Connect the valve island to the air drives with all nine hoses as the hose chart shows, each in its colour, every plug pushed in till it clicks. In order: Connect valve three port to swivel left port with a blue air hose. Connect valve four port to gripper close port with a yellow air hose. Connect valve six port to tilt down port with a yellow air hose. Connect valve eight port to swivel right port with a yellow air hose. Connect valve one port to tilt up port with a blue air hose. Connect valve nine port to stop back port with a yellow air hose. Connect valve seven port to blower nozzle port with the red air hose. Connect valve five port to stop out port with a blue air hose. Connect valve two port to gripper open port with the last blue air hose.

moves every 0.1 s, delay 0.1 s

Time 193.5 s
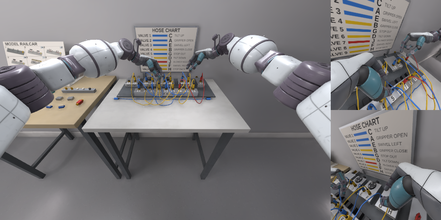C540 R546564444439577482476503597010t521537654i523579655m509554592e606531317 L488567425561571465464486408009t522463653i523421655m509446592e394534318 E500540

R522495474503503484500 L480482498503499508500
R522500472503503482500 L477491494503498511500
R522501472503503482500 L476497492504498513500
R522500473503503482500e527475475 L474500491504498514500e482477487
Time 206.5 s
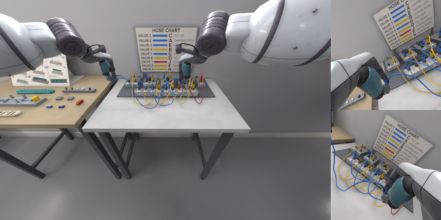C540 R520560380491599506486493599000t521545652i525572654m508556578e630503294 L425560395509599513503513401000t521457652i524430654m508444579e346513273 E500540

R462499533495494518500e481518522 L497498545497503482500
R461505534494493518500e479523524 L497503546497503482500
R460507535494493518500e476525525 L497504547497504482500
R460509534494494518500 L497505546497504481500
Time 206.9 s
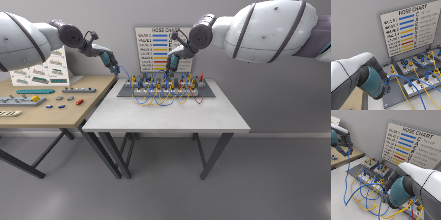C540 R502559394466594494477498597000t521545652i525572654m508556578e622509303 L425558414535593506500507400000t521457652i524430654m508445579e351517281 E500540

R460509534494494518500 L497506546497503481500
R460509534494494518500 L498507546497503482500
R460509534494494517500 L499508545497503483500e537525538
R464512531495495516500t506519493 L499511541497503485500e541523535
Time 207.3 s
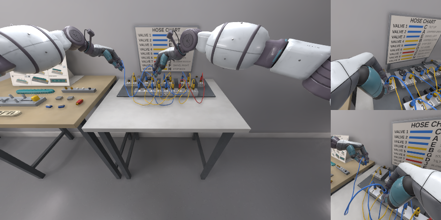C540 R482561410443580480467500594000t521545652i525572654m508556578e604527317 L425559435562579497494501400000t521457652i524430654m508445579e367530300 E500540

R468516527496496514500 L499514534498502487500e540521531
R477522519497498510500 L500521522499501491500
R485526511498499505500 L501525513500500496500
R491528505e490518502 L500527506
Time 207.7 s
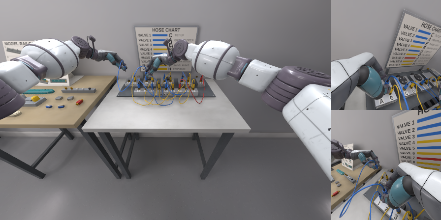C540 R472568418434570473462500593000t521545652i525572654m508556578e593539322 L425565445572569493491500400000t521457652i524430654m508445579e379536309 E500540

R495528503500501501500e495514501 L500526504
R497523502 L500521503t506479493
R498516501 L501515502
R499507501t503519493i503481493 L500506501
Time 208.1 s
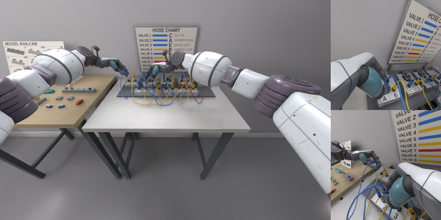C540 R470578419433569473463500593000t521545652i525572654m508556578e590546323 L425576447572569494491500400000t521457652i524430654m508445579e383542312 E500540

hold
L500500499
hold
hold
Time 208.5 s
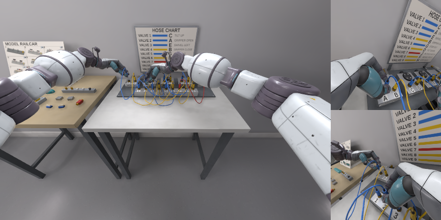C540 R470579420433569473463500593000t520545652i525572654m508556578e590547323 L425576447572569494492500400000t521457652i524430654m508445579e383543312 E500540

R500501500
hold
R500501500
hold
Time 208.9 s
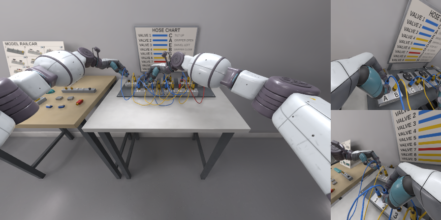C540 R470580419433569473463500593000t520545652i525572654m508556578e590547323 L425577447572569494492500400000t521457652i524430654m508445579e383543312 E500540

hold
hold
hold
Lt507479493
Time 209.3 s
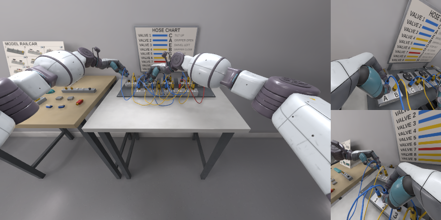C540 R470580419433569473463500593000t520545652i525572654m508556578e590547323 L425576447572569494492500400000t521457652i524430654m508445579e383543312 E500540

hold
R499502500499500501500 L501502501499500499500
R497505499496499501500 L502505502498500498500
R496508500495499501500 L503508502498500498500
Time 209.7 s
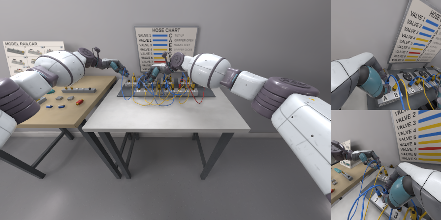C540 R469580419432568472463501593000t520545652i525572654m508556578e590547323 L426577448572569494492499400000t522457652i524430654m508445579e384543312 E500540

R497508501497500501500 L502509501
R499507500 L500507501
hold
hold
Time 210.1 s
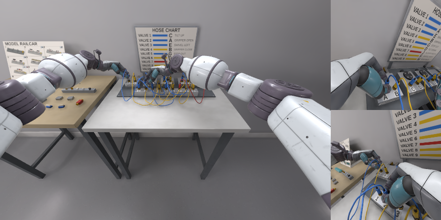C540 R468583419432567469463504593000t521545652i525572654m508556578e588549324 L426580448573567493492498400000t523457652i524430654m508445579e386545313 E500540

hold
hold
R500501501
L500500500
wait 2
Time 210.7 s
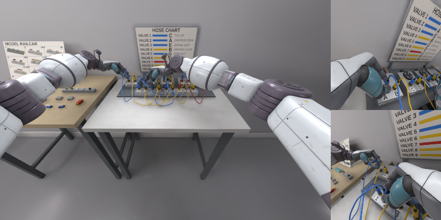C540 R468583419432567469463504593000t521545652i525572654m508556578e588549324 L426580448573568493492498400000t523457652i524430654m508445579e386545313 E500540

hold
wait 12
R501501501
R502502502 L500501501
R502503502 L500503501t504480493
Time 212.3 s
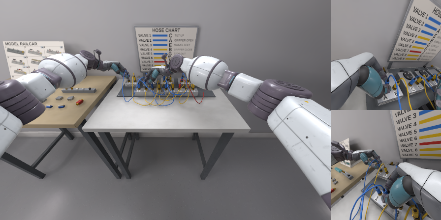C540 R469583419432567469463504593000t520545652i525572654m508556578e588549324 L426580448573568493492498400000t523457652i524430654m508445579e386545313 E500540

R500504501 L500505501
R500506500 L500505500
R500506500 L500505500
R500506501 L499505500
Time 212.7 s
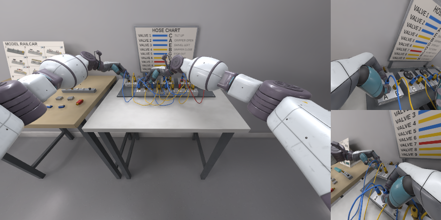C540 R469584419432567470463504593000t521545652i525572654m508556578e588550324 L426581448573567493492498400000t522457652i524430654m508445579e386546313 E500540

R500506501 L500506501
R500506501 L500506501499500500500
hold
L500506501
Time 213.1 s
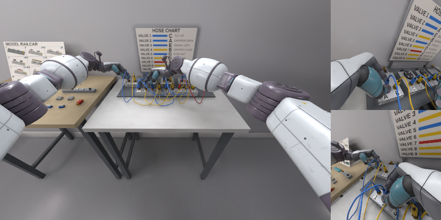C539 R469585420432567470463504593000t521545652i526572654m508556578e587551324 L426581448574567493492498400000t523457652i524430654m508445579e386547314 E500540

hold
hold
L500502501
L500498501
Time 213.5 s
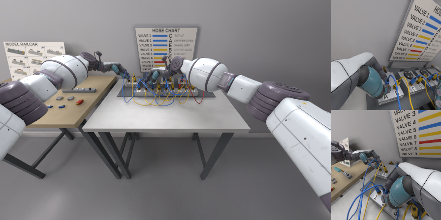C539 R469585420432567470463504593000t521545652i526572654m508556578e587551324 L426581449574567493492498400000t523457652i524430654m508445579e387546314 E500540

L499497501
L498498501
L498501501
L499504502
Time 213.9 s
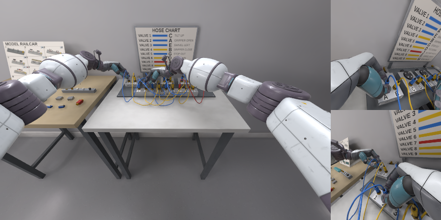C540 R469585420432567470463504593000t521545652i526572654m508556578e587551324 L426580448574567492492498400000t522457652i524430654m508445579e386546314 E500540

L500505502
L501505501
L500505500
L499506500
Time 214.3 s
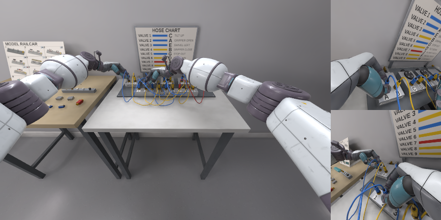C540 R469585420432567470463504593000t521545652i526572654m508556578e587551324 L426582449574567492492498400000t522457652i524430654m508445579e387547314 E500540

hold
L500505501
hold
hold
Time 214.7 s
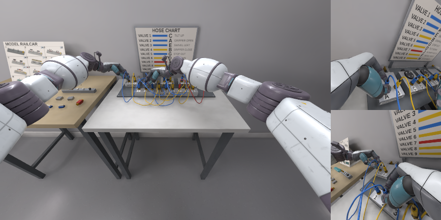C539 R469585420432567470463504593000t521545652i526572654m508556578e587551324 L426582449574567493492498400000t522457652i524430654m508445579e387547314 E500540

R499505501501500498500t503524491i503477490 L501505499503500502500t504476491i504523490
R499506500502500497500t504527489i504473488 L502505498506500504500t505472489i505526488e482500489
R499507500502500497500t504528489i504472488 L500507498505500504500t505471488i506527487
R500510501 L500510500
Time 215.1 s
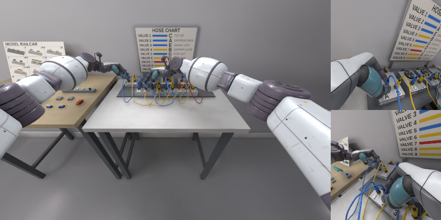C539 R469585420434569471463503593000t521545652i524571654m508556578e588550324 L426582448571570497492504400000t522457652i524430654m508445579e382547312 E500540

R500513502t504529488 L500513501i505527488
R500513502e498502501 L500513501
R500514502 L499514501
R500515502 L500516502
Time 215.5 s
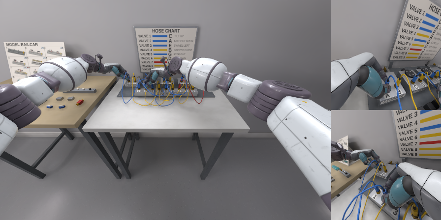C539 R468587420434570472463502593000t521545652i526571654m508556578e587550325 L426584449571571498492505400000t523456652i526430654m508445579e382548312 E500540

R500516503 L500518502
R500517503 L500519502t502472489i504528487
hold
hold
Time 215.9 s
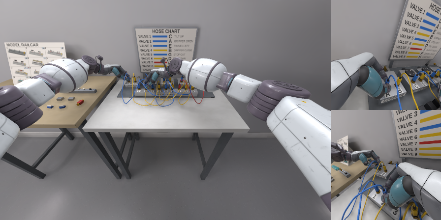C539 R469587420434570472463502593000t521545652i526571654m508556578e587550325 L426585449571570498492505400000t523456652i526429654m508445579e383549312 E500540

Ri504472487
hold
hold
R500513502
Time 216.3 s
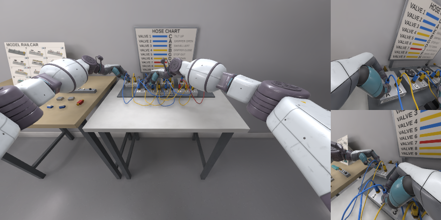C539 R468588420434570472463502593000t521545652i524571654m508556578e587550325 L426585449571570498492505400000t523456652i525429654m508445578e383549312 E500540

hold
hold
R499513503498499498500
R498513504497499497500
R498513504497500497500
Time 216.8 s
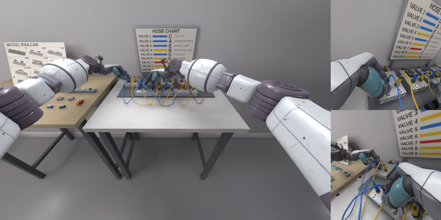C539 R468588420435570471463503593000t521545652i524571654m508556578e586550325 L426585449571570498492505400000t523456652i525429654m508445578e383549312 E500540

R498514503
hold
hold
R499509503 L500509502
R498504503 L499505502t501479492i503522491
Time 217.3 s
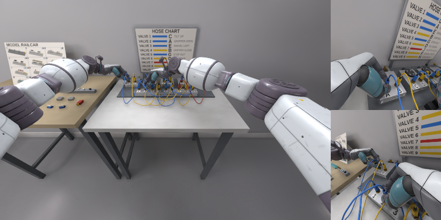C539 R468588421436571470463506593000t521544652i524570654m508556578e585549326 L426585449571570498492505400000t523456652i525429654m508445578e383549312 E500540

R498504503t503522492i503481492m500499503 L499504502t501493498i501508498
Rt502506498i501496498m500499504 L499504501t501500500i501500500
R499504502t501495501i499508501m500499512 Lt501500500i501499500
Rt501494501i498509502m500499507 Lt501500500i500499500
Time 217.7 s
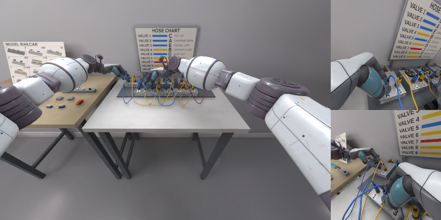C539 R468587420436571470463506593000t520543652i525570653m509555581e585548325 L426584448571571497492504400000t522457652i524428655m508445578e382548311 E500540

Rt501494501i498510502 Lt500500499
Ri499504500m500500504 Lt499502499i499498499
Rt500498500i500500499 Lt499503499i499497499
Rt500499500i500499500m500500505 Li500497500
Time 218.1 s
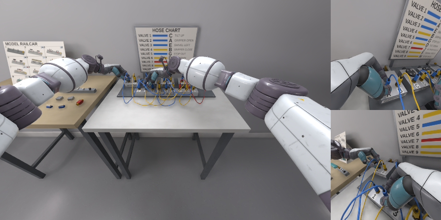C540 R468588420436571470463507593011t522536653i523580655m509554589e585548324 L426585448571571497492504400003t523459652i524427654m508445578e382548311 E500540

Rm500501505 Lt500501500m500500502
Lt499501501i499498501
R502498501t500501500m500501503 L499499500i499498500m500501509
R504495502m500500501 L498497500t499501501i499498500m500501506
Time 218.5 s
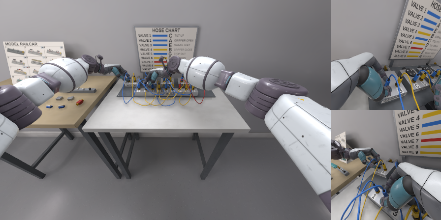C540 R468588420436571470463507593011t522535653i523579655m509555595e585548324 L426585448571571497492504400007t523461652i524423655m508445580e382548311 E500540

R507490504 L495494500m500500509
R510484506t499502500m500500499 L494491500m500500507
R514476507m499499499e503486501 L492485499
R517469507m499499498 L490480498
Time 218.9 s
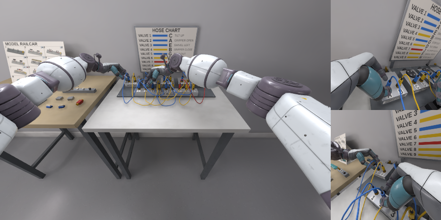C540 R471583422436571470463506593011t522535654i523579655m509555596e586545324 L424582448571571497492504400008t522463653i523421655m509446591e382546311 E500540

R520464507500500499500t499503499m500500498 L487475497
R522463504500500498500 L486471496e494484497
R525465498501501497500t500500499 L487468493e489481494
R529465492501502497500t500499500 L489467489500500502500
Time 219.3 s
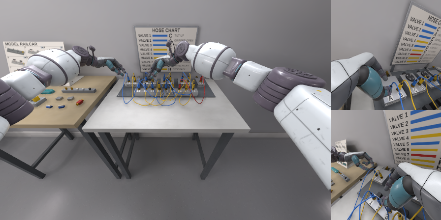C540 R480568424437572470464507593008t521539653i523579655m508555594e591537323 L418571446571571497492504400008t522463653i523421655m509446592e378540309 E500540

R535469486501503495500e534474485 L492468483500500504500
R539472481502504494500e539472482 L494468478500499504500
R542476477502505493500e543473476 L497470472500499505500
R544480475502505492500t501498501i500502500e541475475 L500474467499499507500t500503500i500497500
